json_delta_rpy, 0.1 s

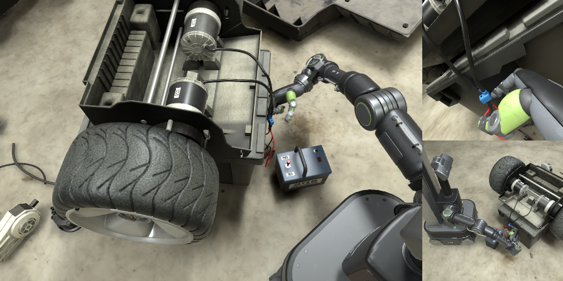R 521 -145 229, -62 76 -21, 78 61 -12, 26, tips 16 22 113, 17 79 113, 7 50 70, -12 46 63, -26 44 58. Camera 172 295 1119, 42 -23 -88, -63 -77 -10

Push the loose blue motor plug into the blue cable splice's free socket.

{"arm": {"position": {"x": -0.3, "y": 0.2, "z": 0.6}, "rotation": {"roll": 0.1, "pitch": 0.0, "yaw": -3.4}}}
